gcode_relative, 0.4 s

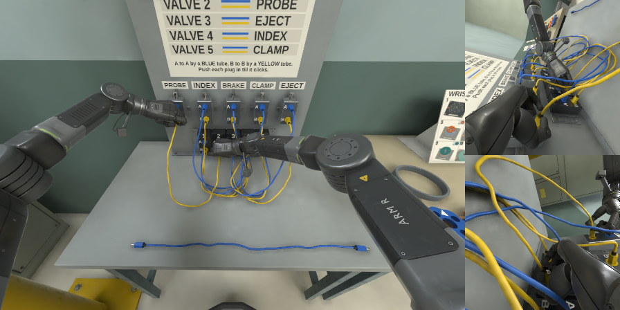R 684 66 55, 61 22 -76, -10 97 20, 5, tips 17 32 107, 18 61 108, 6 43 74, -10 40 66, -21 39 59. L 690 217 209, 55 -22 -80, 9 98 -20, 6, tips 18 -32 107, 18 -62 108, 7 -44 74, -10 -40 66, -21 -39 60. Base. Head 0 38. Camera 113 2 561, 75 0 -66, 0 -100 0

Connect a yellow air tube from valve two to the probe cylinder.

T1 G91 G1 X3.2 Y0.5 Z1.4 A0.0 B0.0 C0.0 S0.0
T1 M100 (thumb) 0.3 -3.8 -0.9
T1 M100 (index) 1.3 -5.5 -0.7
T2 G91 G1 X2.2 Y0.1 Z0.6 A0.0 B0.0 C0.0 S0.4
T2 M100 (index) 1.0 5.0 -0.1
